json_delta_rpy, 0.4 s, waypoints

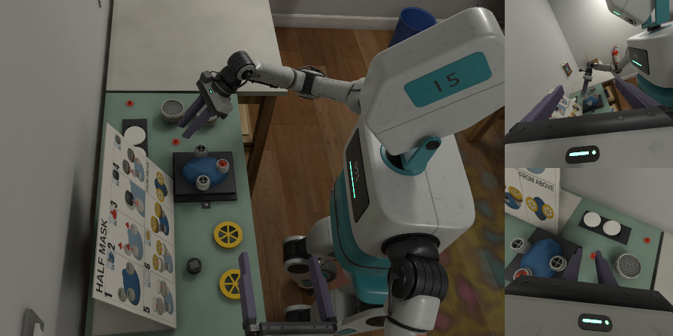R 554 -271 931, 55 26 -80, 42 -91 -1, 32. L 334 243 1208, 14 -99 -7, -97 -12 -23, 128. Camera 480 571 1975, -10 -57 -82, -99 -1 13

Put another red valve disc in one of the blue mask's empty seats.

{"right": {"position": {"x": 26.7, "y": -9.3, "z": -40.7}, "rotation": {"roll": 0.6, "pitch": -1.6, "yaw": -10.3}}, "left": {"position": {"x": -0.1, "y": -0.1, "z": 0.0}}}
